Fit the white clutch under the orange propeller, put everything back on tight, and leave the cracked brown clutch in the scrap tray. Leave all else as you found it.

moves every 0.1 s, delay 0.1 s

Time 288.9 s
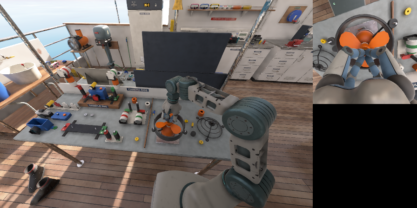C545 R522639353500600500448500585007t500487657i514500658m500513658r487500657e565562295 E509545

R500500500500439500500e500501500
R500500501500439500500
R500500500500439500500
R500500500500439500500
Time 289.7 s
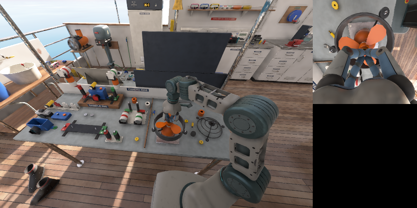C545 R522639353499600500428500431007t500487657i514500658m500513658r487500657e565560296 E509545

R500500500500439500500
R500500500501443500500
R500500500501464500500
R500500500500487500500
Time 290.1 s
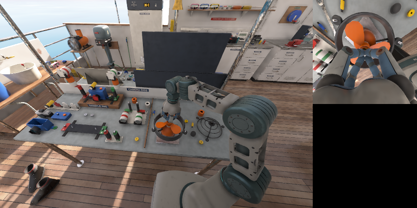C545 R522639352500600500506500400007t500487657i514500658m500513658r487500657e565560296 E509545

R500500500
hold
hold
R500505499
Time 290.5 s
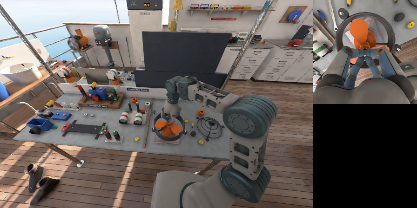C545 R522639353500600500518500402007t500487657i514500658m500513658r487500657e565560296 E509545

R500510500500504500500
R500508500500524499500
R499504500500547500500t500500501i499500499
R499503500500559500500e499504499
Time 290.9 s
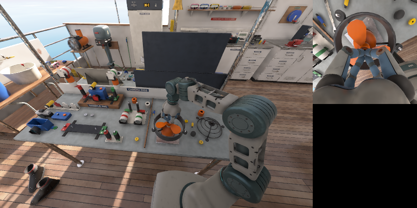C545 R522641353500600500504500400007t500487657i514500658m500513658r487500657e565560296 E509545

R500503500500561500500
R500503499500562500500i498500499
R499503499499562500500r501500500
R500503499499562500500t500502499
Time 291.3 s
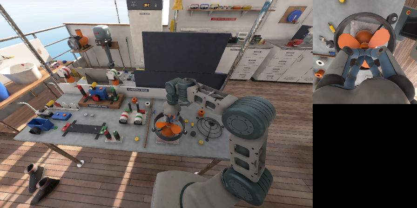C545 R522641353500600501426501432008t500486658i514500657m500513658r486500658e565561296 E509545

R500503499500562500500i498500500
R499503499500562500500e499504499
R499503499499561501500t500502499m500500499r502500499
R500503499499561501500r503500499
